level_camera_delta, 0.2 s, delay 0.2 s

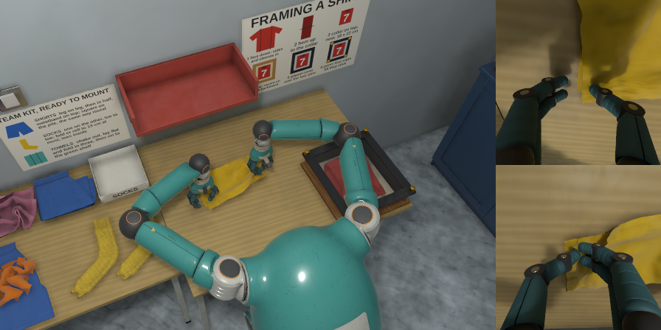R 64 1437 1023, -1 100 -1, -91 -1 -43, 0, tips 0 -5 142, 12 8 144, -12 8 144. L -152 1462 895, 0 100 -1, 91 1 41, 31, tips 0 25 145, 12 -23 147, -12 -24 147. Base. Camera 1491, 1 81 59, 100 -1 0

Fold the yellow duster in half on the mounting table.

R492494518500500500500t500516491i500488494m500488495 L500500500500500500499t500500500i500501500m500501500
